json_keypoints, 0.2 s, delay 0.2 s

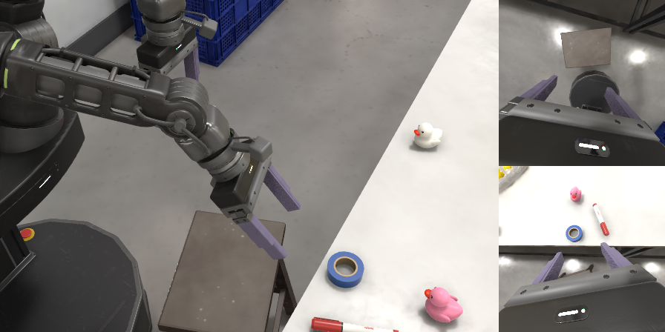R 699 95 901, 53 15 -83, 24 -97 -3, 86. L 394 242 931, 0 0 -100, 0 -100 0, 110. Camera 941 -417 1623, -35 60 -72, 87 49 -2
{"right": {"points": [635.2, 77.3, 1001.3, 686.4, 146.8, 902.6, 711.4, 43.8, 899.9]}, "left": {"points": [394.4, 241.8, 1051.4, 394.2, 176.7, 931.5, 394.2, 306.7, 931.4]}}

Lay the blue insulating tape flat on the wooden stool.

{"right": {"points": [671.6, 107.3, 950.0, 736.1, 183.9, 865.3, 768.6, 83.0, 865.1]}, "left": {"points": [394.7, 241.9, 1051.2, 394.6, 176.8, 931.3, 394.6, 306.8, 931.2]}}
